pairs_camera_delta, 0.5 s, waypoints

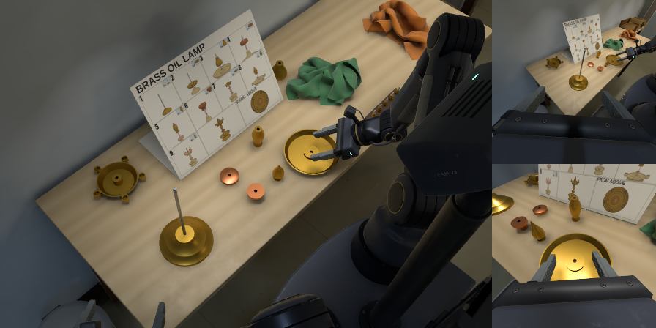R 200 -51 1417, -80 21 56, 16 -82 54, 70. L -206 251 866, 3 -41 91, 100 3 -2, 110. Base. Camera 1199, 0 -55 -84

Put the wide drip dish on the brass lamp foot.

R: position x=-10 y=+13 z=+21 rotation rx=-0.1 ry=+0.3 rz=+0.4 | L: position x=+0 y=-1 z=+0 | base forward=+0 left=+0 turn_left=+0.0
